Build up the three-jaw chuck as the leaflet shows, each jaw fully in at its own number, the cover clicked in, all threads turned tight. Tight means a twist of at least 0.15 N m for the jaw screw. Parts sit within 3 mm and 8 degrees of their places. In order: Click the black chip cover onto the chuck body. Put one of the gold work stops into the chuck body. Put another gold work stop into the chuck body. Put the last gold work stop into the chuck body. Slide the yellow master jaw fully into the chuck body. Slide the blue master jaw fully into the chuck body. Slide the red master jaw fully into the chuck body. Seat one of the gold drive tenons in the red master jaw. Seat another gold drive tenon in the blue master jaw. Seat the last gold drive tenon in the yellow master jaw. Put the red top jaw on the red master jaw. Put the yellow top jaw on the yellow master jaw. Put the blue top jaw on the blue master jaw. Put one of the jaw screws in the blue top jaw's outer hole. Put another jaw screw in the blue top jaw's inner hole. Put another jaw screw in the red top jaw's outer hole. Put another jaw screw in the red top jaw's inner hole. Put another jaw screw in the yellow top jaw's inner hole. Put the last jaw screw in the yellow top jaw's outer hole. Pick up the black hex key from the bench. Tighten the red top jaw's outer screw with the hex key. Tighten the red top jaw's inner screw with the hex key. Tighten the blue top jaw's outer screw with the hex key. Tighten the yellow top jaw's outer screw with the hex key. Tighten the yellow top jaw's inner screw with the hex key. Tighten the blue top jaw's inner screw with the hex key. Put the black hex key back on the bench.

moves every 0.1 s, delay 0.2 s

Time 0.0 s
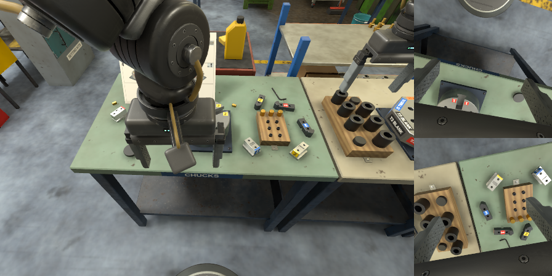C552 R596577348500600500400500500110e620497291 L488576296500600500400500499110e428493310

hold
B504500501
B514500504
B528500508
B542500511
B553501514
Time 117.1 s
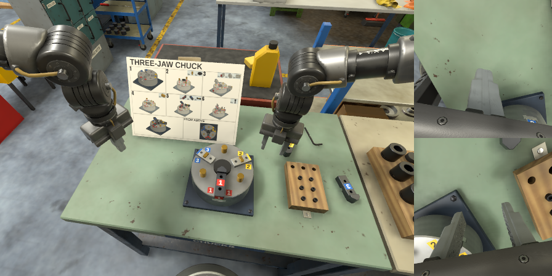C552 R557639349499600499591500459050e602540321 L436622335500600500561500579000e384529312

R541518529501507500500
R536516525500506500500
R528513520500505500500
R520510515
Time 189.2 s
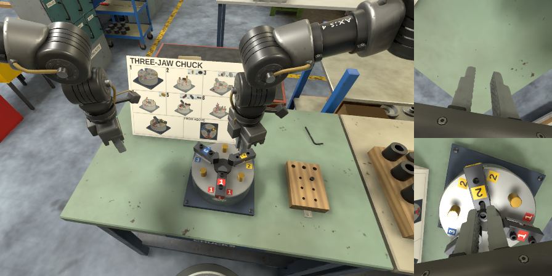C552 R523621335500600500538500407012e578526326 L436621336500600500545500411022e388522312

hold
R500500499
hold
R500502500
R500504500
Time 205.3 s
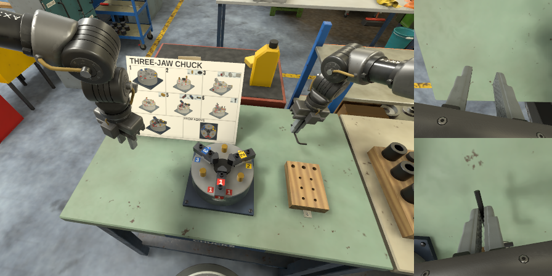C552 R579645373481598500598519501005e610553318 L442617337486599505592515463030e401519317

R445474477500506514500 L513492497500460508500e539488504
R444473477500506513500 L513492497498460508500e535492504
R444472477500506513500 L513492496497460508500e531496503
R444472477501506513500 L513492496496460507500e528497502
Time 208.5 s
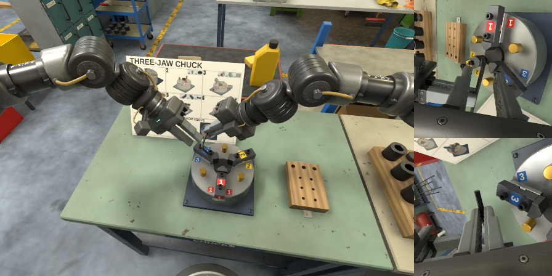C552 R499612344432571521568571480005e607561319 L491609332568571480432571520030e389557317

L502502499
L506506497
L510509496
L511511496
L511511497
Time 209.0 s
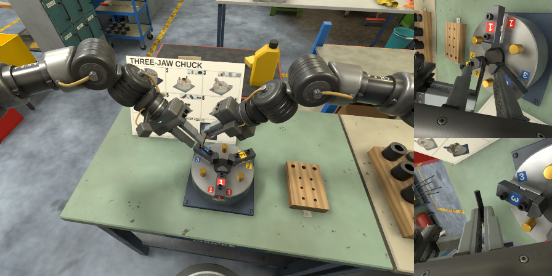C552 R499612344432571521568571480005e607561319 L493610331568571479432571520030e389558317

L511512496
L509509497
hold
hold
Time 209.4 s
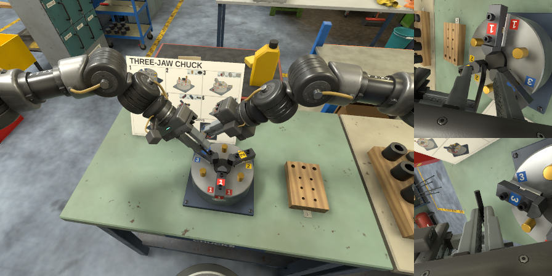C552 R499612344432571521568571480005e607561319 L498615330568571479432571520030e393562319

hold
L500500499500500500470
hold
L500500500
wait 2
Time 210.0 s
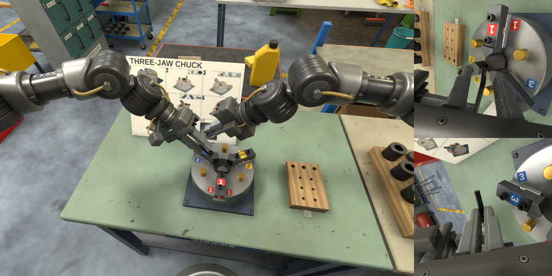C552 R499612344432571521568571480005e607561319 L498615330568571480432571520024e394562319

hold
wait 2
R500500499500500500520
hold
hold
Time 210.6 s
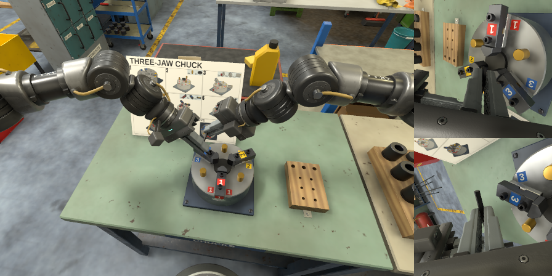C552 R499612344432571521568571480005e607561319 L498615330568571479432571520005e394562319

hold
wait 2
R502497500
R506493498
R512487496
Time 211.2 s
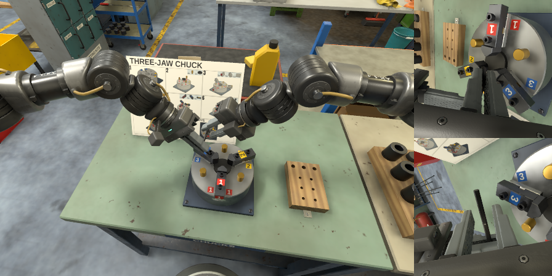C552 R499612344432571521568571480025e607561319 L498615330568571480432571520005e394562319

R518481494
R527483494499500497500e521480490
R535492494497500492500e518475491 Le499495500
R543504495496500486500
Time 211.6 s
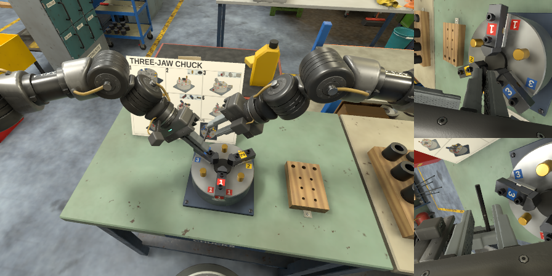C552 R506606342433571521568570480025e613556316 L498615330568571479432571520005e394562319

R546511496495500483500
R547515496494500481500
R548516497493500480500
R548516497494500480500
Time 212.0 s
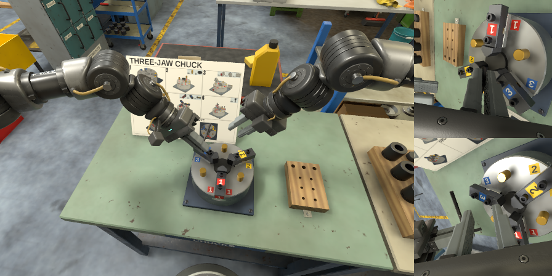C552 R520608341446583517579556476025e617549314 L498615330568571480432571520005e393560319

R548516496494500480500
R548516495494500480500e495480501
R548515496494499480500e493472501
R546513497494500481500e489470502
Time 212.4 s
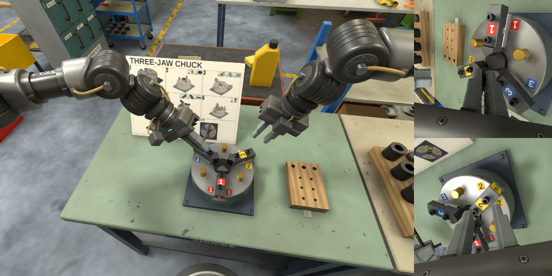C552 R541615339472596508592529472025e617542313 L498615330568571479432571520005e393561319

R540511497495500483500e490474502
R532508497496500486500e489480503
R523507498497500490500e492485502
R515504499498500494500
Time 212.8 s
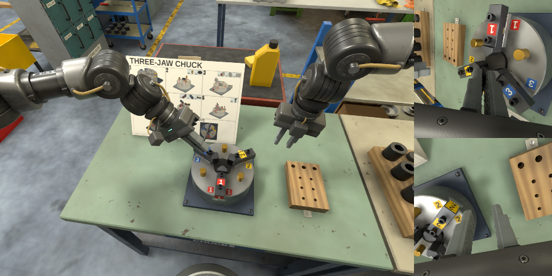C552 R557620338494600502596506471025e614531314 L498615330568571479432571520005e393561319

hold
hold
R500500499500500499500
hold
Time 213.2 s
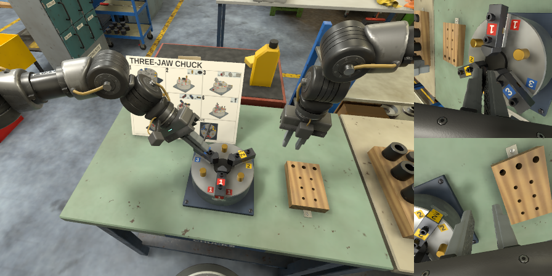C552 R561620338499600500596501471025e612529314 L498615330568571479432571520005e393560319

hold
hold
hold
R500500500 B500500495
B500500481
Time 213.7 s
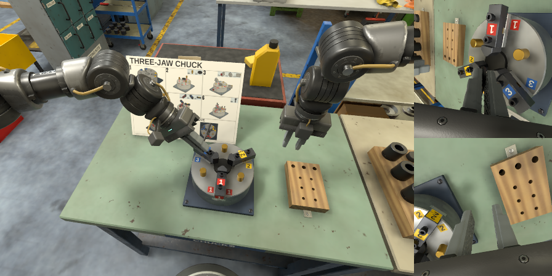C552 R561621338500600500596500471025e612529314 L498615330568571479432571520005e393560319

B500500462
R503500499 L503500499 B500500447
B500500441
B500500446
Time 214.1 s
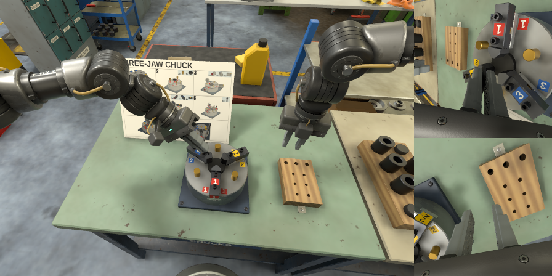C552 R561620338501600500596499471025e613529314 L498615330568570479433571520005e394561319

B500500459
R497499500 L497499500 B500500480
hold
R495499501 L495500500
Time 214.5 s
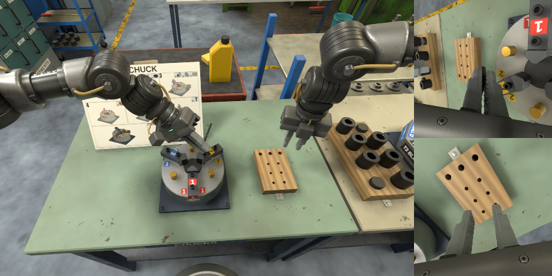C552 R561621338500600500596500471025e611529314 L498615330567571479432570520005e393560319

L498500500
hold
hold
hold
